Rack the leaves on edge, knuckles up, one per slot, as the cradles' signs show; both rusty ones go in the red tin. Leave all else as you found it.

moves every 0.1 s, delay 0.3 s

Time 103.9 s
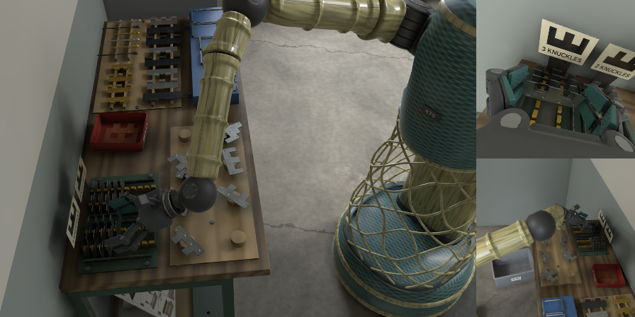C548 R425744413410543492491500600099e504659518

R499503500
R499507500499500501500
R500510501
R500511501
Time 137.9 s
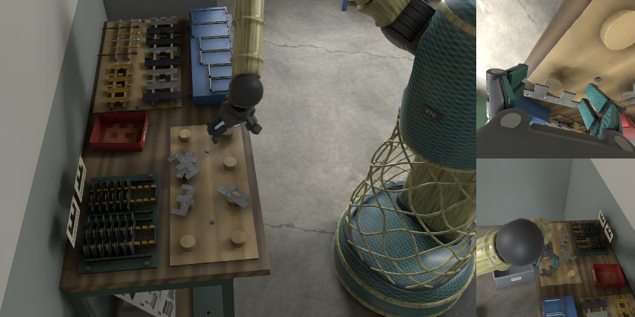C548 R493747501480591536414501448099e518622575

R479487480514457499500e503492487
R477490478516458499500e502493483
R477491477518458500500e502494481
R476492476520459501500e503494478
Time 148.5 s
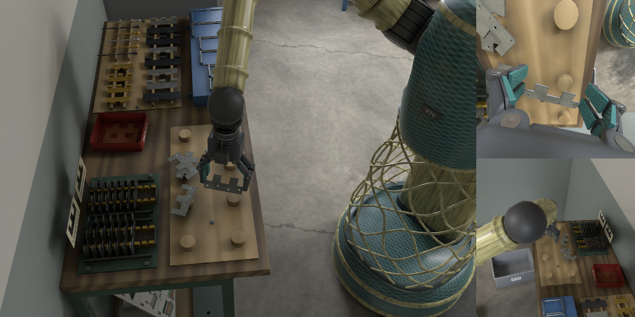C548 R490742449499600493598500483099e516623555

R459497501525463510500e508502449
R458498500523463514500e512497455
R457499499521462517500e514494462
R457499499519462520500e514490471
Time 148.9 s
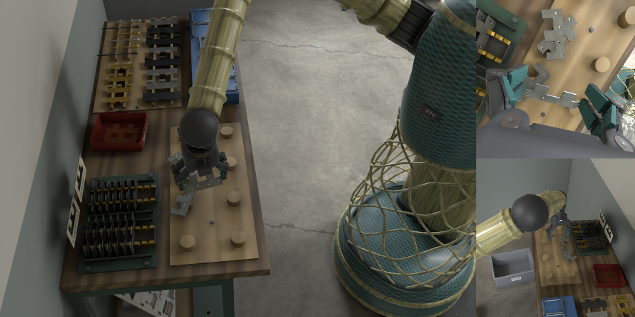C548 R473740450490596527593499538099e513629538

R457501498516462522500e514489478
R457502497513461524500e514488484
R458504496510461526500e524482473
R465506496506464524500e524484469
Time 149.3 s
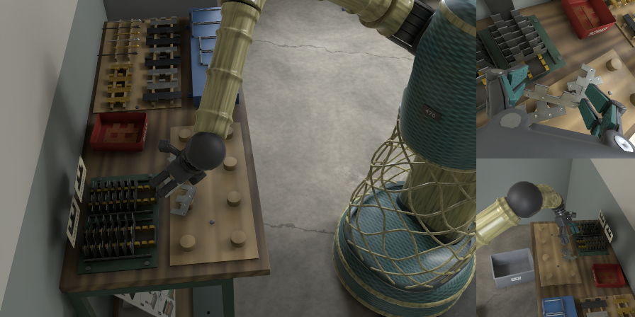C548 R455740450451578538560499580099e518628522

R475506496504470520500e513494479
R484507497502478514500e503502490
R491508499500485509500e498505497
R497505499499491505500
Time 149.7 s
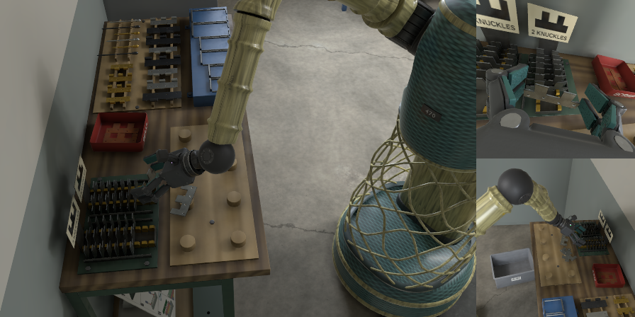C548 R438742448415551510511500599099e526622512

hold
hold
hold
R500500499
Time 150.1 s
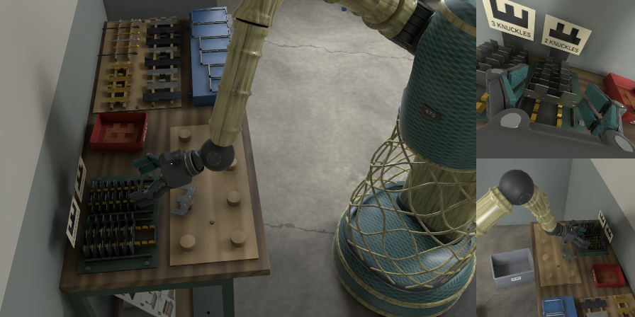C548 R434745448409541493492500600099e525624511

R501502499501499500500
R501506500
R501510500
R500511500500499500500
R500510500
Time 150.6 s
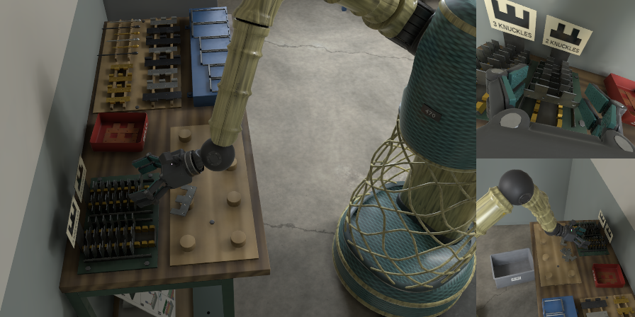C548 R434745448409541493492499600099e525624511

R501507501
R501503500
hold
hold
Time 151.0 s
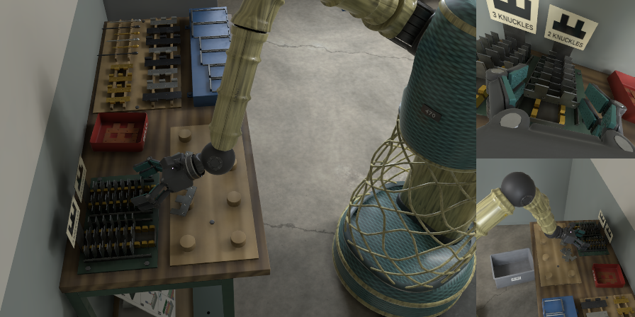C548 R434750448409541492490499600099e524627509

hold
R500500500500500500510
R500500500500500500507
hold
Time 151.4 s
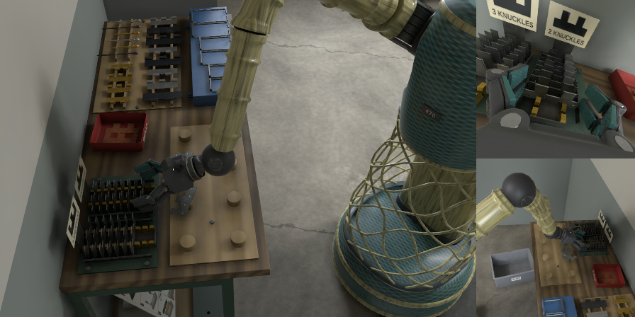C548 R435751448409541492490499600099e523627509

hold
R503497500
R507492500
R510490500500501496500
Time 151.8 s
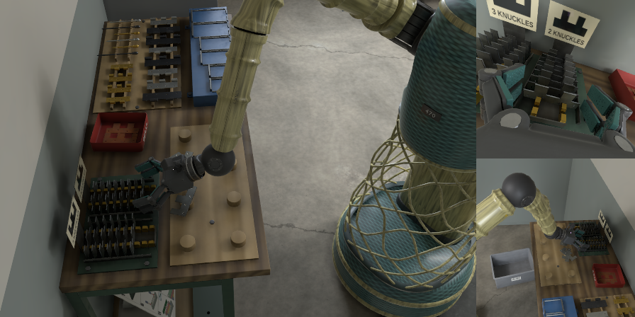C548 R434751448409541492490499600106e523627509

R512490500501503489500e509482508
R513492500501505481500e504483520
R515493498501506475500e491491540
R517494497500506472500e479504553
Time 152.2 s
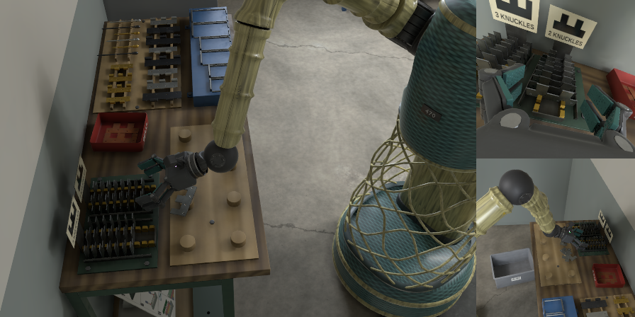C548 R438748448411545493491499600106e525624510

R516495497500506471500e477510549
R517497496499506470500e479515538
R518498494498506469500e478522532
R520499494497507465500e473534531
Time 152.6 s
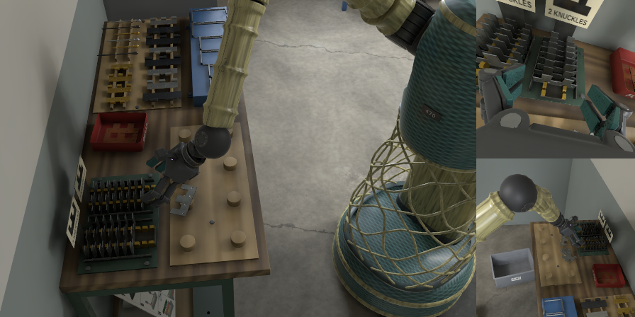C548 R444745447432573501500499600106e522621524

R521500494496508461500e470544527
R521503494494509459500
R521504494493509460500
R517505495493507466500
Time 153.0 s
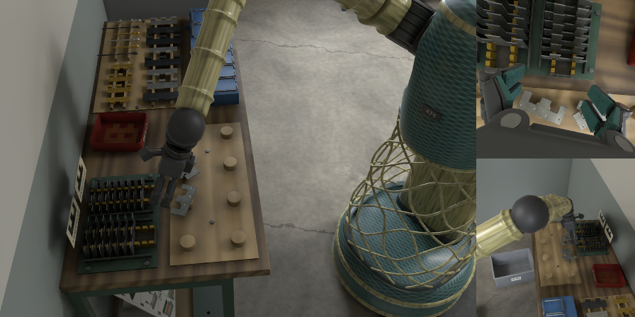C548 R453744444474596503510500599106e513630538

R511506497494506473500
R506507499496504481500
R503506499497502488500
hold
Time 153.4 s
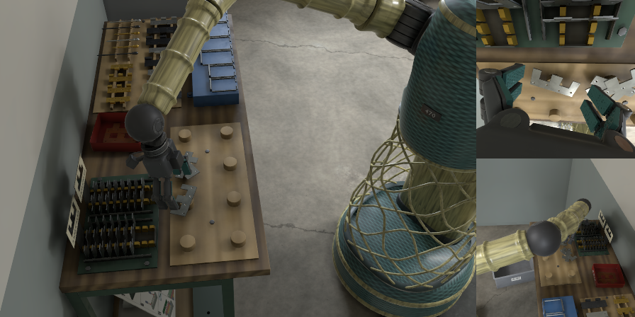C548 R460745442526597494521500598106e502649544

R501501500500501498500
hold
hold
hold
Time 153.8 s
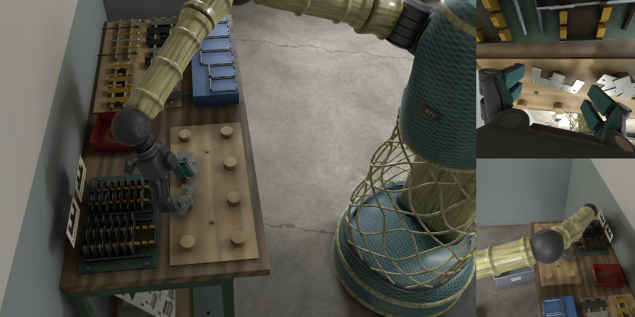C548 R461747441539591490524500597106e499657545

hold
R501501500
R501504499501499501500
R500509499
R500511499
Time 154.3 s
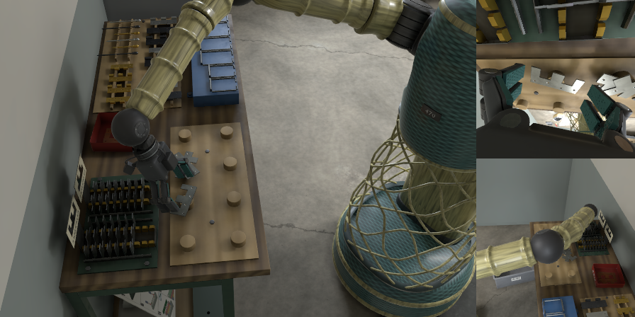C548 R461747442540591490525500597106e499658545

R501512500
R501511500
R500509499
R500506499
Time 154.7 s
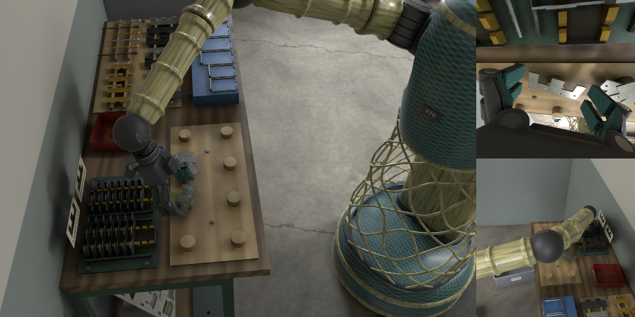C548 R461752441539592491524499597106e499659543

hold
hold
hold
R501500500
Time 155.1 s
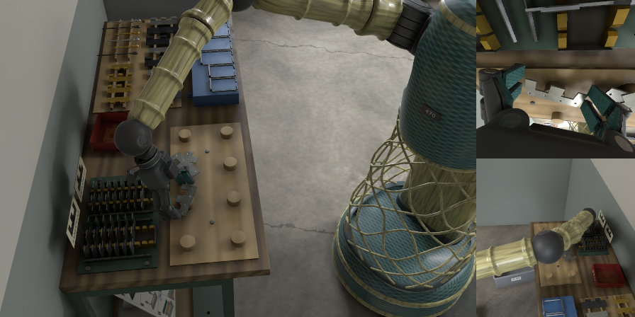C548 R461755441539592491524499597106e498661543

R501500500500500500484
hold
hold
hold
hold
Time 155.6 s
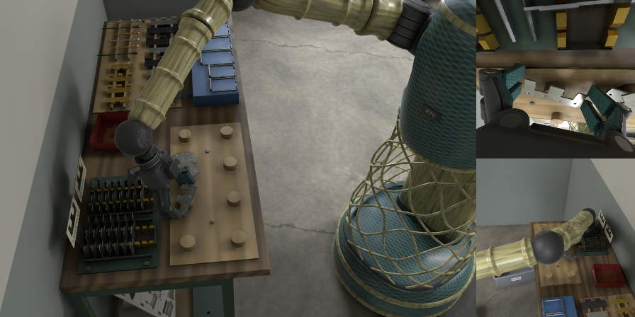C548 R461755441539592491524499597106e498661543

R500496500
R500491500
R501484499
R501480499500500501500e501493502
R498480497502498507500
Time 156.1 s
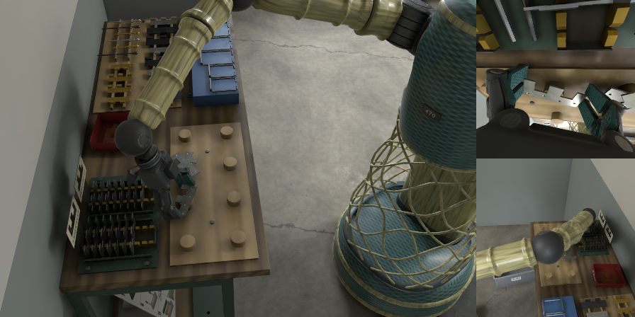C548 R461755441539592491524499597099e498661543

R495484494504496516500
R492487487506494526500
R487488480507493534500
R483489475506492539500e527454465
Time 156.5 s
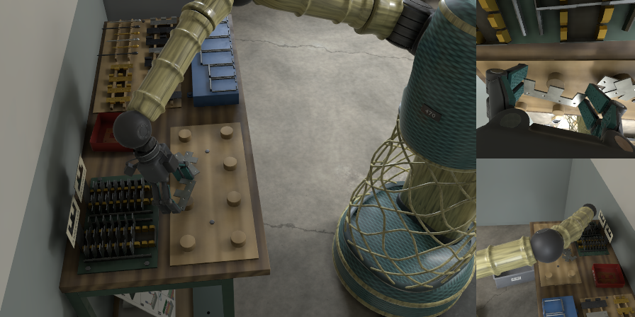C548 R461748441536593492523499597099e500656544

R481492473505491540500e531457458
R480496473504491540500e535462450
R479498472503491540500e539468442
R480500473502492539500e541477436
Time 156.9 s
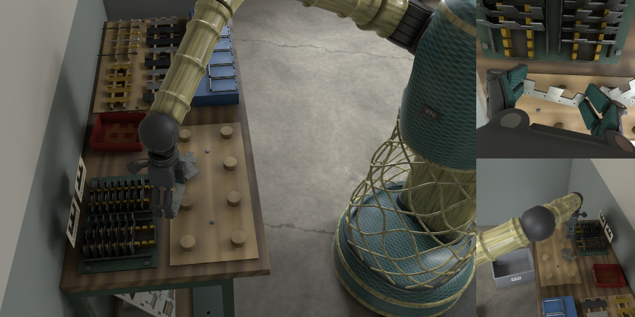C548 R455743433491600502514499599099e508639533

R481501475501492537500e540488433
R482504479500492533500e533501440
R484506483499493529500e522512451
R488507489498495522500
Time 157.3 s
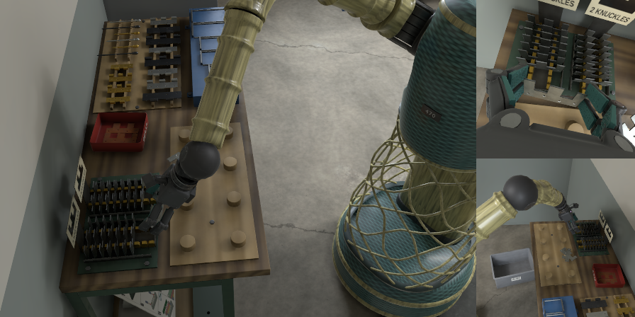C548 R446742422439579501501499600099e524626510

R493506494499497515500
R497504497499498508500
R499502499
R500500500500500501500
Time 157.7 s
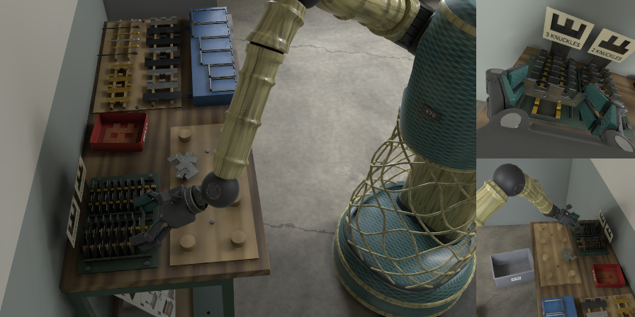C548 R439745415412548493492499600099e533630490

hold
hold
R500501500
R499502502500501501500
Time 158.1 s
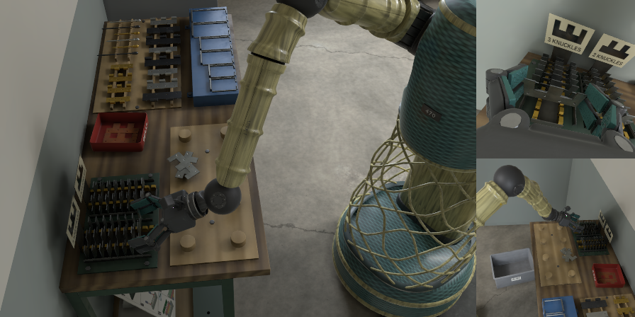C548 R438746415409541492490499600099e534632487

R498504502500501502500
R499506501
R500508500
R500509500
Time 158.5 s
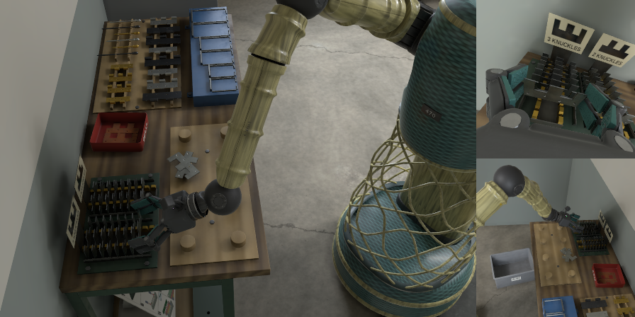C548 R438746415409540492491499600099e534632486

R500507500
R500505501
R500502500
R500500500
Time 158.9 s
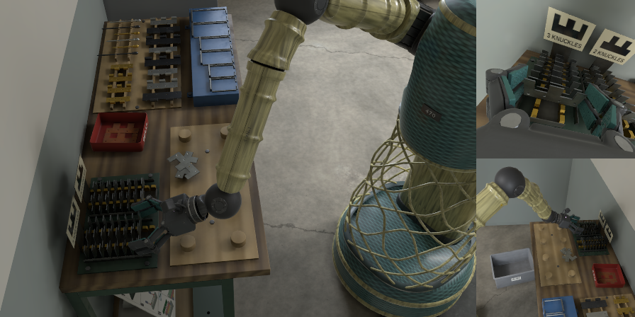C548 R438749415408539492491499600099e533635485

hold
hold
R500500500500500500510
R500500500500500500507
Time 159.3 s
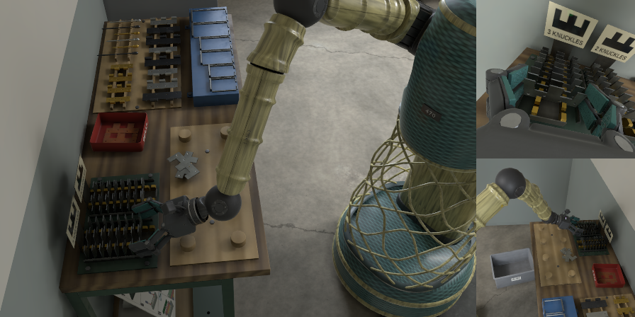C548 R438751415408539493491499600099e533636484

hold
hold
R502498500
R505494501
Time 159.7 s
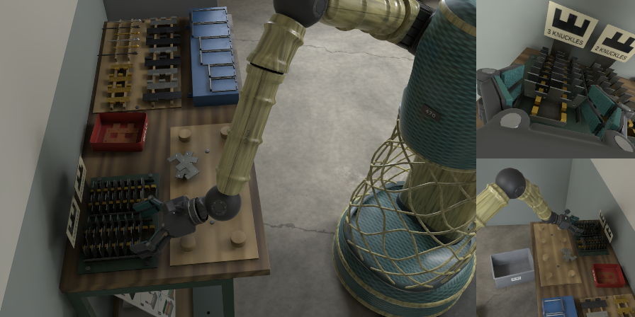C548 R438751415408539493491499600106e533636484

R509490502500499498500e502489507
R512488506501497491500e500478521
R514489512502494484500e497470534
R513489519503492479500e496467543
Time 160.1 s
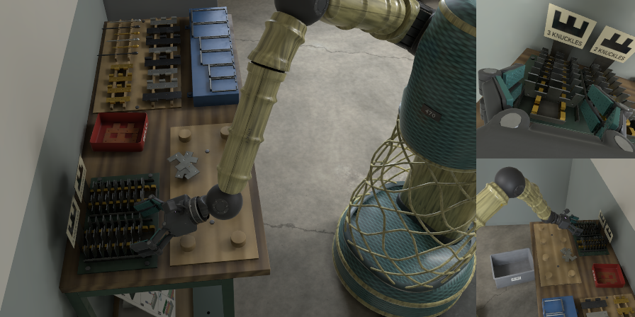C548 R439750415409540492491499600106e534635484

R513492525504491477500e495470546
R513493527505491476500e493475548
R511494527505491478500
R509496526505492479500
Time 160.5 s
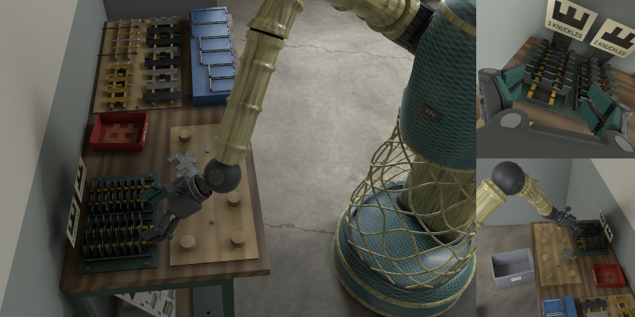C548 R445745422421561487482498598106e533624497

R509498526505492480500
R508498527506492480500
R509499532508492478500e463529568
R510500536510490475500
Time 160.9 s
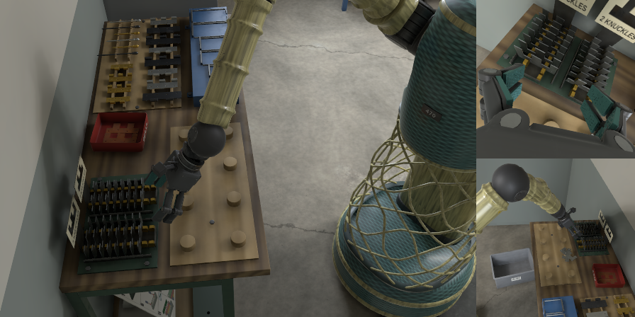C548 R449743433446582484470498595106e528616517

R511501541512489472500
R512504546516487468500
R514505547519486466500
R512508540518487469500
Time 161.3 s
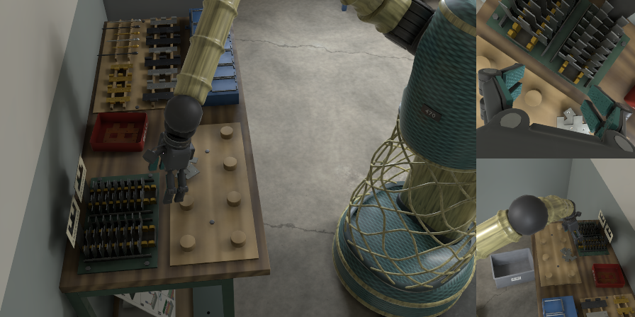C548 R453742447477597491456499590106e514626544

R508509529516489475500
R505509517513493483500
R504507507509496490500
R502504503
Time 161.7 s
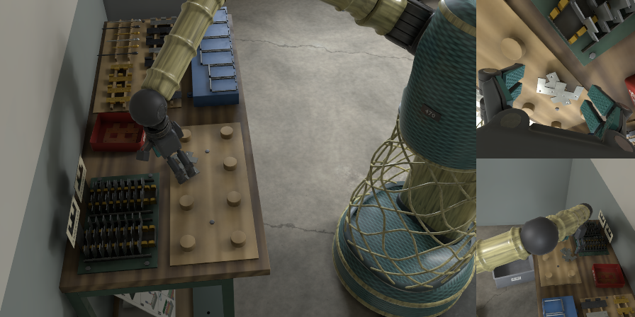C548 R458745465520597515440500580106e506640551

hold
hold
hold
R500504499501499499500
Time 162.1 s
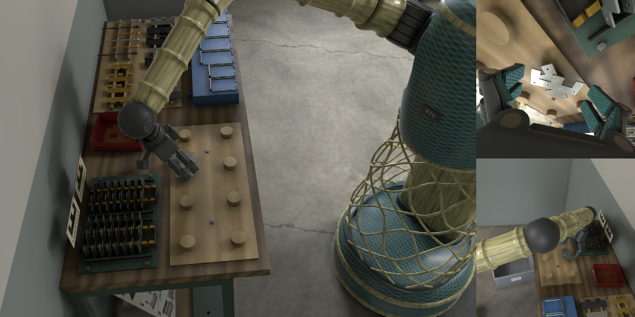C548 R459747468531591526436500577106e504646544

R500508500
R500512500
R500514500
R501512500e497508500
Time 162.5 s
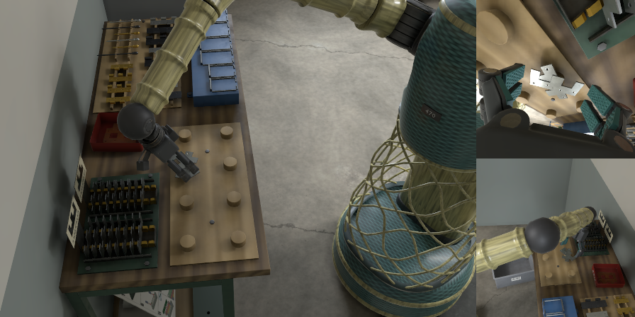C548 R459748468532591527435500576106e503646543

R501509500e497507502
hold
R500501500
hold
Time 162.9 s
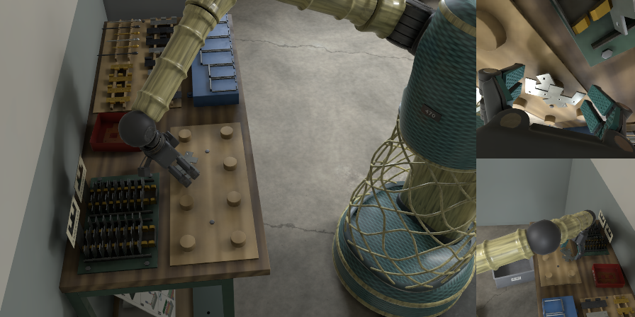C548 R459754468532591527435500576106e502649542

hold
R501499500500500500484
hold
hold
hold
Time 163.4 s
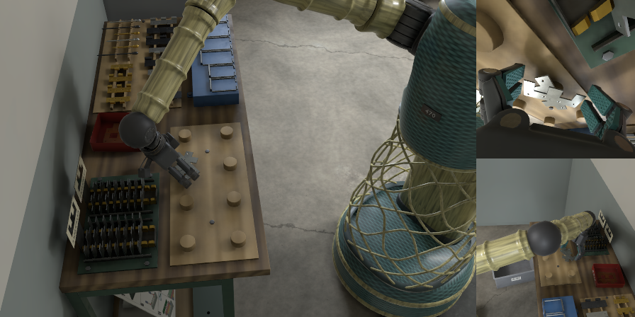C548 R459755468532591527435500576106e502650543

hold
R500496499
R500491499
R501484500
R501480499500500501500
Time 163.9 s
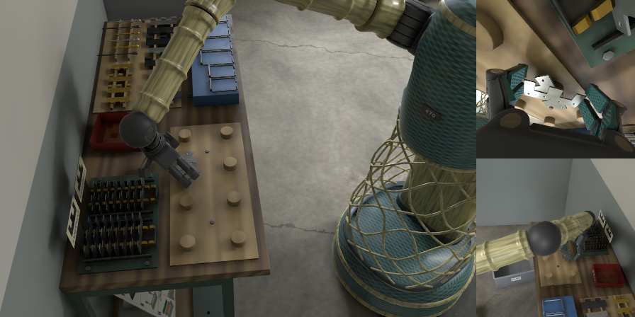C548 R459755468532591527435500576099e502650543

R499479494495503507500
R497482487490506514500
R495483474484510522500
R492485460480513528500
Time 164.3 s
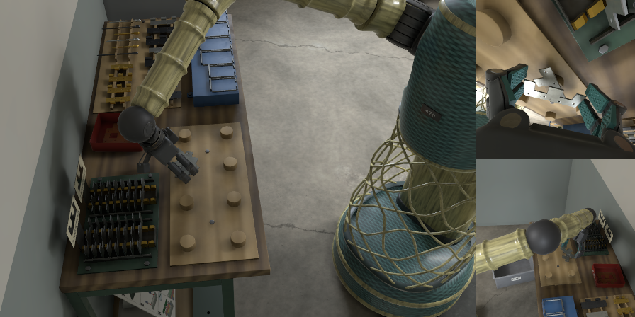C548 R459749468531591527435500576099e503647544

R489488450480515533500e520464499
R489492447482515534500e525460476
R491495454485512530500e529461460
R493497463489509525500e531466451
